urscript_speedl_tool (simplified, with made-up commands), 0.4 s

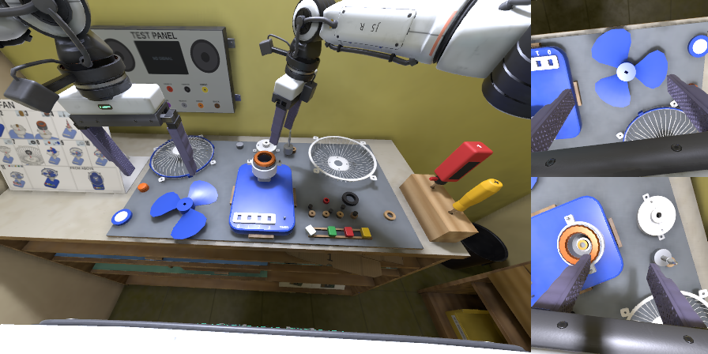R 48 310 443, -15 98 10, 53 -1 85, 78. L -228 277 264, 0 100 0, -100 0 -1, 128. Camera 490, 0 76 65, 100 0 0

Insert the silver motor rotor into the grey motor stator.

right: speedl(in_tool([-0.019, 0.085, -0.007, -0.14, 0.23, 0.61]), a=5)
right: rq_move(100)
left: speedl(in_tool([0.000, 0.000, 0.000, 0.00, 0.00, 0.00]), a=5)
left: rq_move(0)
